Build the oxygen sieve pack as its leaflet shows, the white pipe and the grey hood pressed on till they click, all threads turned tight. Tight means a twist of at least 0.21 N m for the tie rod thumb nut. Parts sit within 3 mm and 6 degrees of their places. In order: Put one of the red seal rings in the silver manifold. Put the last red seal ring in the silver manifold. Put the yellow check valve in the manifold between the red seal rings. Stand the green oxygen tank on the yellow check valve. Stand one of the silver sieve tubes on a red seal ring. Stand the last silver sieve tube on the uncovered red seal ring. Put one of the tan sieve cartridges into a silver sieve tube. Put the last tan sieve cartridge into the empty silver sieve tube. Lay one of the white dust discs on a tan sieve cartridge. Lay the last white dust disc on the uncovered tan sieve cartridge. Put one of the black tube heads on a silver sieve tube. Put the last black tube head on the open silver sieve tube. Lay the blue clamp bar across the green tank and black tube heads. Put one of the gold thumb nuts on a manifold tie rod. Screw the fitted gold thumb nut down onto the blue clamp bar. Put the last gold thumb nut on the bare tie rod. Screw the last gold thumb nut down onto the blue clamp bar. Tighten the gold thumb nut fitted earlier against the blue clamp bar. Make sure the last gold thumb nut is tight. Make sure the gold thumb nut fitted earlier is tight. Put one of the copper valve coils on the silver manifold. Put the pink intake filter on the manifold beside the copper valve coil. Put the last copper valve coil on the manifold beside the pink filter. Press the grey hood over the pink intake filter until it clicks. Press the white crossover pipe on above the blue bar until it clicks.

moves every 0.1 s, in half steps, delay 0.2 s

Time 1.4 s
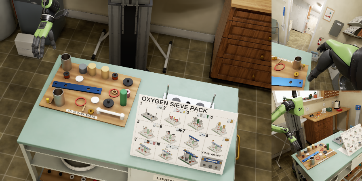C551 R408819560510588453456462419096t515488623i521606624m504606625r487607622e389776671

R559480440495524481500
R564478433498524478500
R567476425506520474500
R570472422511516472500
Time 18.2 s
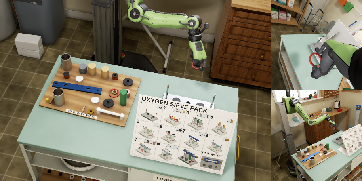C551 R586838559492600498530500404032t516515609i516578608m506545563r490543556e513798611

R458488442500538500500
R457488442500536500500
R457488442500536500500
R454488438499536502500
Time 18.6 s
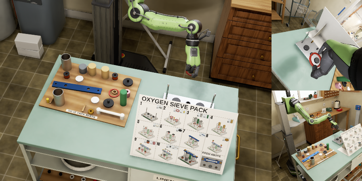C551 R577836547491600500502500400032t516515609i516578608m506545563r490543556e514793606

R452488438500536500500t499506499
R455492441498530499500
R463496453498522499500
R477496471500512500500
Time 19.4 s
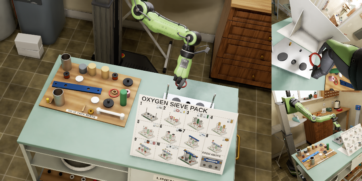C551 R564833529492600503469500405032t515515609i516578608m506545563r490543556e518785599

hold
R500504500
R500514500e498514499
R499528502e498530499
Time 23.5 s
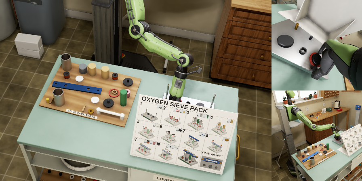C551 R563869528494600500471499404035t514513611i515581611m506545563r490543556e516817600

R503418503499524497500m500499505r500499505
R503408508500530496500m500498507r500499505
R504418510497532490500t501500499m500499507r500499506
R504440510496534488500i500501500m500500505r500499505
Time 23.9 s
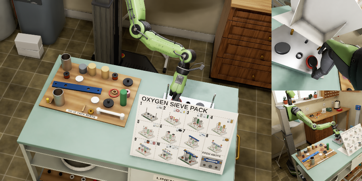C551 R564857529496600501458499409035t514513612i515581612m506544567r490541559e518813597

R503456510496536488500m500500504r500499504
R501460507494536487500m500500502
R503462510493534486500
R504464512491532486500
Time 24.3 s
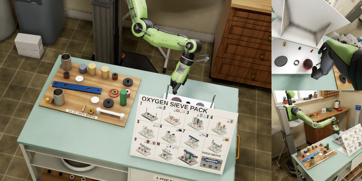C551 R565844531504600498437501423035t515513611i515582612m506543574r490540565e520809595

R506464513491528486500
R507464514492522488500
R504476510496512494500
hold
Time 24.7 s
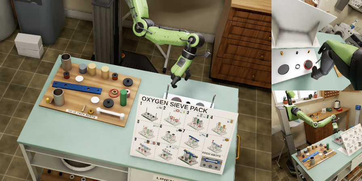C551 R566837533514599490421504438035t515513611i515582612m506543574r490540566e521808595

R500500500500500500500
hold
B501500501
B510500509
B525500522
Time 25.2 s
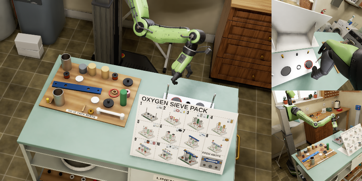C551 R567835534515598488419505441035t515513611i515582612m506543574r490540566e521808595

B540501536
R515506500 B549502545
B550502546
B543502538
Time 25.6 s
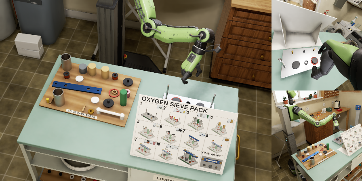C551 R590834536516598489424506435035t515513611i515582612m506543574r490540566e546808594

B529501525
R488494502 B513500509
R489496500 B502500494
B499500482
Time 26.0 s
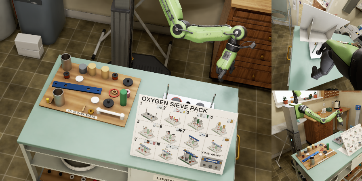C551 R624835542516598491431505428035t515513611i515582612m506543574r490540566e568808595

R498498499 B499500470
R503500497 B500500459
B500500450
R496500499 B500500441
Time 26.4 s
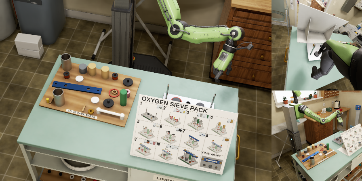C551 R612835537516598490426505432035t515513611i515582612m506543574r490540566e559808592

R496500500500502500500 B500500434
B500500427
B500500423
B500500420
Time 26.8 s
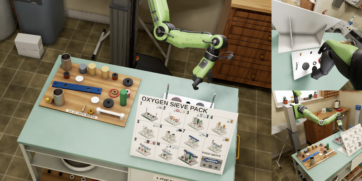C551 R581835523514598487415505447035t515513611i515582612m506543574r490540566e537808587

B500500419
R498498499 B500500419
B500500421
B500500425
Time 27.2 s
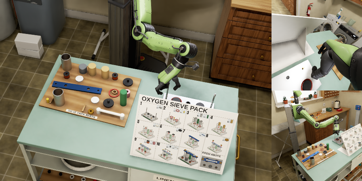C551 R538835515510598484405505468035t515513611i515582612m506543574r490540566e510808587

B500500431
R501500503 B500500439
B500500447
R504500501 B500500456
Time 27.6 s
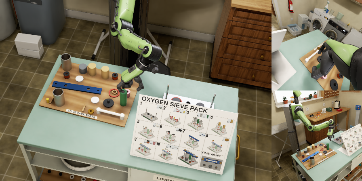C551 R497835516507598482401505489035t515513611i515582612m506543574r490540566e486808592

B500500467
B500500478
B500500490
R504500501500498500500
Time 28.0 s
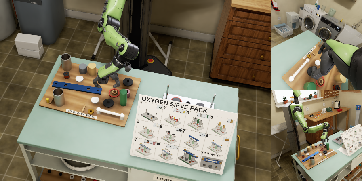C551 R475835520505598481400505501035t515513611i515582612m506543574r490540566e475808597

hold
R502500501
hold
hold
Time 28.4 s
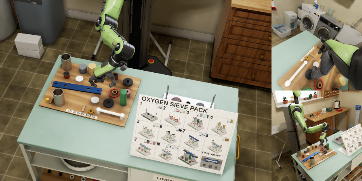C551 R474835521505598481400505501035t515513611i515582612m506543574r490540566e474808597

R516502504502490501500t500497505i500503505
R534504507502480501500
R547514517506472502500
R550522526509466504500t500499501
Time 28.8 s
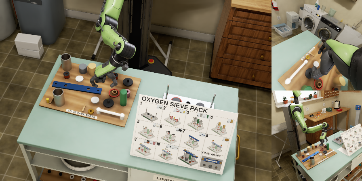C551 R477835522506598483400505494039t515510615i515585616m506543574r490540566e475810598

R546536536511464504500
R539546543512466507500
R531562551512466507500
R521572556512470507500
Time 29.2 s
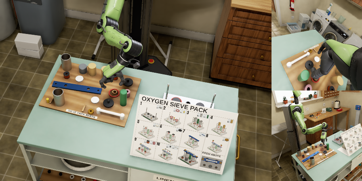C551 R486842529505600491405502470040t515509616i515585617m506543574r490540566e475817604

R504584555510478506500
R491588548507488505500
R481578536506498502500
R480560522504504501500
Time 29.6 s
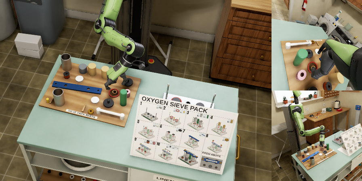C551 R487859541501600499411500455040t515509616i515585617m506543574r490540566e470825615

R487534510
hold
hold
hold
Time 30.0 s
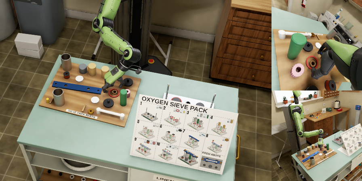C551 R484867544500600500410500456040t515509616i515585617m506543574r490540566e468827618

R500500500
hold
R502506501500496500500
R503512499500490500500
R504514500500486500500
R503516499500486500500
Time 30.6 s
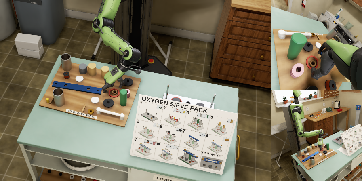C551 R484868544500600500411500455040t515509616i515585617m506543574r490540566e468827619

R503518499500488500500
R500518500500490500500
R502512501498494499500
hold
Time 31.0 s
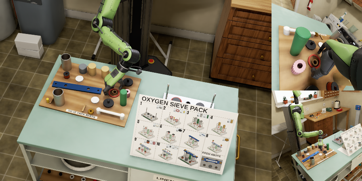C551 R485872544500600501416500446040t515509616i515585617m506543574r490540566e467828621

hold
hold
R500502500500498500500t500503497i500496494
R500506500500496500500t500505493i500495493
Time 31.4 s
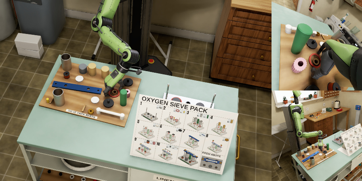C551 R485873544500600500417500445040t515509616i515585617m506543574r490540566e467828622

R500506500500496500500t500505493i500496493
R500506500500496500500t501504494i501496495
R500506500t501504497i501495498
R500504500500498500500t501505498i501496499
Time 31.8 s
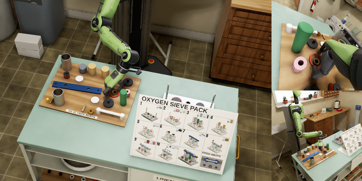C551 R485874544500600500418500443031t516515608i516578608m506543574r490540566e466828622

R502504501500498500500t499502500i500498500
Rt499504500i500495499m500500498r500500498
R500504500t499505499i501493498m500500497r500500497
Rm500500497r500500497
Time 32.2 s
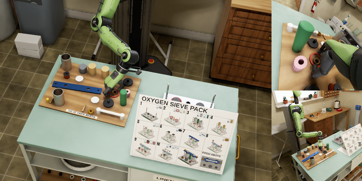C551 R485874544500600499419500441030t516516607i516579608m506543573r490540565e466828622

Ri501494499m500500497r500500497
Rm500500497r500500497
hold
Rm500500497r500501497
R500500500
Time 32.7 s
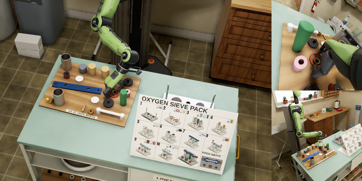C551 R485874544500600500419500441030t516516607i516579608m506543569r490540561e466828622

R500486500502510501500m500500497r500501497
R500466500500520500500
R501446498500530500500m500501497r500501498
R503432499500532500500
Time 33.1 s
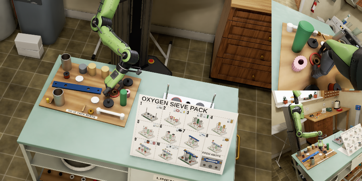C551 R485872544500600500416500445030t516516607i516579608m506543565r490541557e467828621

R514418493498520499500
R525414486496504499500
R532422485496484499500
R539438490498470499500
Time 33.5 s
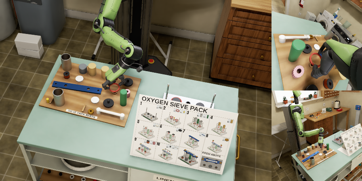C551 R487857542501600498408500460031t516516607i516579608m506544563r490542556e470824614

R543452496501462503500
R544462498504460501500
R547466495504462501500
R551470492504462501500
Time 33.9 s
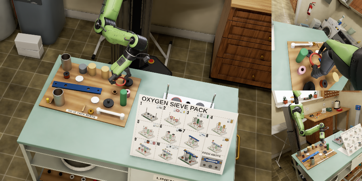C551 R495845541501600498419499441031t516516607i516579608m506544563r490542556e473823611

R555476492502462501500
R558478489500462500500
R561478488500462500500
R564480487500462500500
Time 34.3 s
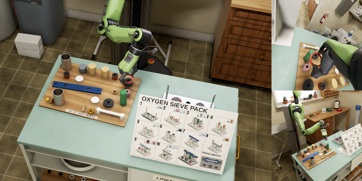C551 R506839539500600500438500421031t516516607i516579608m506544563r490542556e478824610

R568482486500462500500
R571484485500462500500
R576486483498462499500
R580490483498462499500
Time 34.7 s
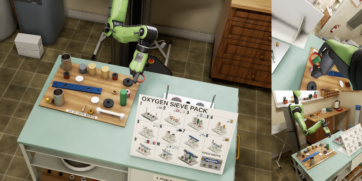C551 R519835536500600500463500407031t516516607i516579608m506544563r490542556e488824608

R585492482500462500500
R589494482500462500500
R594498481500462500500
R599502479498462499500
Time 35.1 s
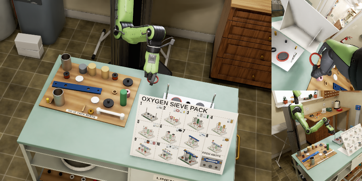C551 R536833533500600501490500400031t516516607i516579608m506544563r490542556e501824606

R603506479498462499500
R608512479498464499500
R608518477501466498500
R608526479501468498500
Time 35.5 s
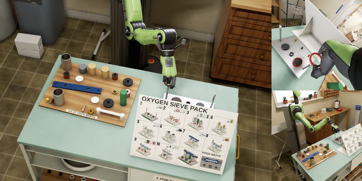C551 R556833528500600500518500402031t516516607i516579608m506544563r490542556e517820605

R601534478498472499500
R594544481498476499500
R579552484499480497500
R568560486499484497500
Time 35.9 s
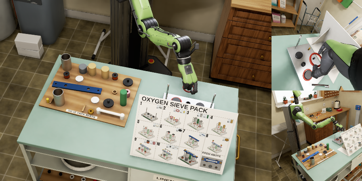C551 R578840524499600500540501408031t516516607i516579608m506544563r490542556e531812603

R548572489498490499500
R531582493498494499500
R513578499
R504560500501500498500
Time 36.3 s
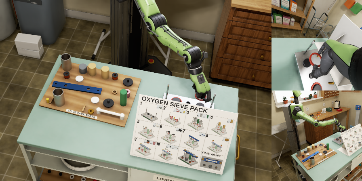C551 R591853521500600500550500413031t516516607i516579608m506544563r490542556e537806602

R497534501
R498512499
hold
hold
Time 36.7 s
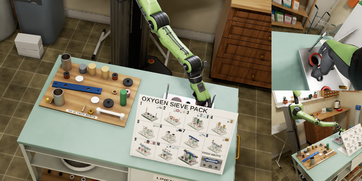C551 R592863521500600500550500413031t516516607i516579608m506544563r490542556e538804601

hold
hold
hold
R498500499
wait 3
R500502500501502498500
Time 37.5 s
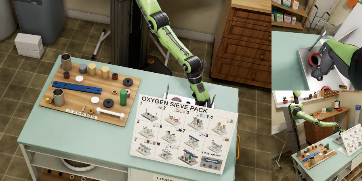C551 R592864521500600500550500413031t516516607i516579608m506544563r490542556e538804601

R500506500501504498500
R499508502501506496500
R499508502500506496500
R499512502500504496500
R500514500501502498500
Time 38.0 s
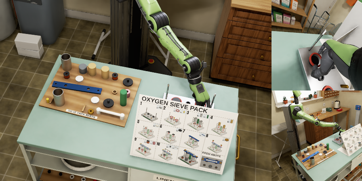C551 R592865521502600501547500412031t516516607i516579608m506544563r490542556e538805602

R500514500
R500514500
R500512500
R502508501
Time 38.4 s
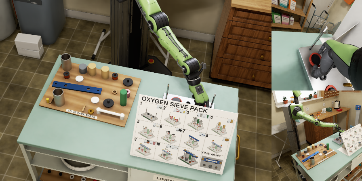C551 R592868521503600501546499411031t516516607i516579608m506544563r490542556e538804601

hold
R500502500
hold
hold
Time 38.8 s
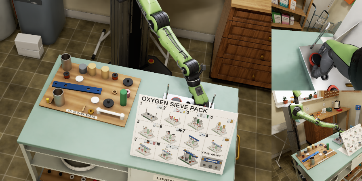C551 R592869521504600501546499411031t516516607i516579608m506544563r490542556e539803600

Rt500503500i500495499r500501500
Rt500501500i500498500
Rt500499500i500501501r500499500
Rt500498501i500503504r500499500
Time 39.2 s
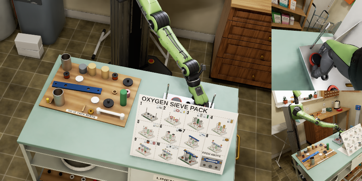C551 R592869521504600501546499411031t516516608i516579608m506544563r490543556e539802600

Rt499496502i499504505
Rt499496504i499501502m500499505r500499504
R499498502m500500506r500498506
R499486502t500500501m500500506
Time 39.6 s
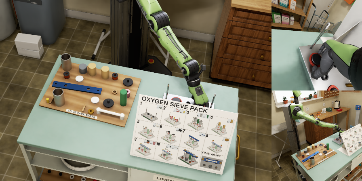C551 R592869521504600501546499411036t515512610i515582613m506544564r490542557e539802600

R499474502m500500506r500500505
R498464506500502500500r500500504
R493464512m500500503
R487462521r500500502
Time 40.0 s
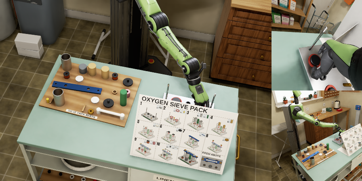C551 R592864522504600501545499411035t515512611i515581612m506544572r490540564e537807602

R483458526m500500501
R481450531
R480440533499500502500
R479428537499498502500
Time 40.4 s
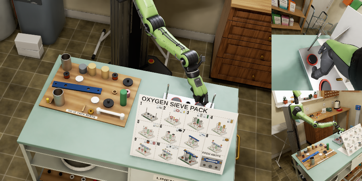C551 R588855527504600501545499411035t515512611i515581612m506544574r490540566e533816607

R478418539501498503500
R475412540500498504500
R475410540
R475410542501498503500
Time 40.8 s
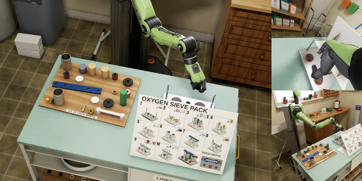C551 R583839535502600500546499411035t515512611i515581612m506544574r490540566e531820610

R474414543501498503500
R475428542501498503500
R477448536
R487472521
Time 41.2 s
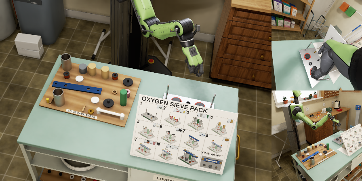C551 R578822544501600499547499412035t515512611i515581612m506544574r490540566e530819610

R495490507
hold
hold
hold
